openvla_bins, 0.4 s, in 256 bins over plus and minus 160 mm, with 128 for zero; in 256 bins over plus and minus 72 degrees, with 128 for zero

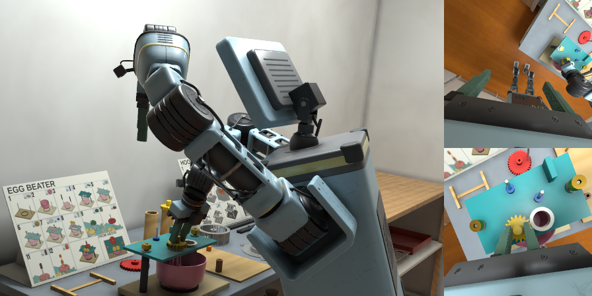R -126 255 1811, -35 85 41, 70 -5 71, 25. L -159 -34 1449, -9 98 16, 26 -13 96, 110. Base. Camera 1544, 9 -98 -16

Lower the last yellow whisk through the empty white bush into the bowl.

129 113 125 128 128 128 58 128 128 128 128 128 128 255 128 128 128
